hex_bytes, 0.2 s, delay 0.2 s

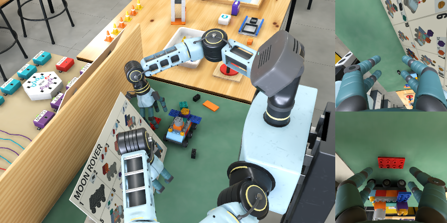R -72 1026 1000, 32 94 -12, 35 0 94, 76, tips 19 -46 131, 19 46 131, -19 47 132, -19 -47 132. L -61 879 606, 17 97 20, -75 -1 67, 43, tips 19 30 131, 19 -29 131, -19 -30 131, -19 30 131. Base. Camera 1973, -2 71 71, 100 3 0

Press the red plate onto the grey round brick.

8097FB81380781081B8228008847F380075E7F38007637F38008947F38008008008008008009C5800800800800800800800800800800800800800800800
